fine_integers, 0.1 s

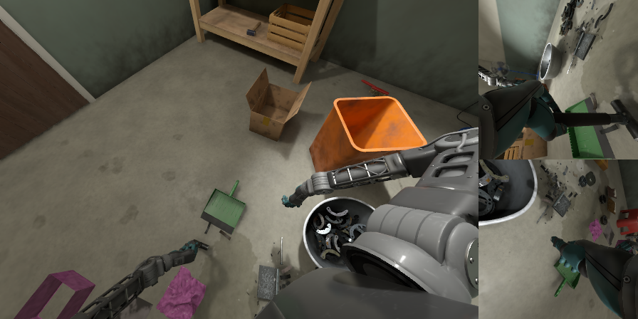R 225 -386 343, 56 -22 -80, -38 79 -49, 0, tips 65 96 80, 23 80 104, 5 84 111, -13 79 106. L 337 151 258, 41 -45 -79, 71 70 -3, 12, tips 15 -27 124, 15 -62 127, 7 -45 63, -11 -43 55. Base. Head -38 63. Camera 209 -39 1153, 36 -28 -89, -62 -79 0
22501,-38563,34323,-7195,24737,-5254,0,6464,9590,8012,2331,8038,10450,507,8394,11103,-1284,7858,10564,33703,15082,25755,9560,23313,-3718,1168,1500,-2677,12391,1545,-6172,12708,671,-4518,6294,-1066,-4341,5511,0,0,0,-6650,10994

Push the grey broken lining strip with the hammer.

22585,-38586,34343,-7191,24733,-5256,0,6460,9590,8016,2335,8052,10454,505,8384,11088,-1281,7873,10568,34038,14700,25654,9562,23309,-3674,0,1659,-6399,10786,2509,-1368,9802,668,-4511,6295,-1062,-4316,5530,-2,-9,0,-6635,10994
